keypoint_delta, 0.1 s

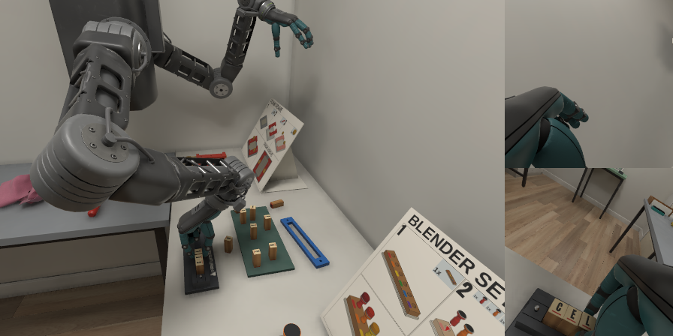R -137 508 547, 1 100 -10, -98 -1 -20, 7, tips 15 29 124, 16 56 125, 6 45 62, -10 43 55. L 131 64 1031, 34 94 -3, -74 29 61, 96, tips 15 12 123, 21 -106 124, 4 -106 125, -13 -107 122. Base. Camera 562, 0 44 90, 100 -1 0

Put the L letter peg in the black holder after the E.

R501504499493500499507500502t502512496i502487495m500499501r500499500 L500500500 B500500500
